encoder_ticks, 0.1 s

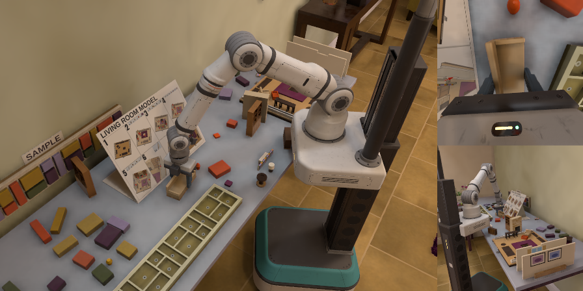R joints -19 53 97 0 30 -51, 589 182 10, 0 0 -100, -94 34 0, 56. Torso joints 572. Base. Camera 382 1147 1102, 5 -73 -68, -100 -8 1
1832,2651,3153,2047,2390,1468,56,572,0,0,2048

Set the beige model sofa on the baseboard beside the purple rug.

1832,2635,3158,2047,2400,1468,51,572,0,0,2048
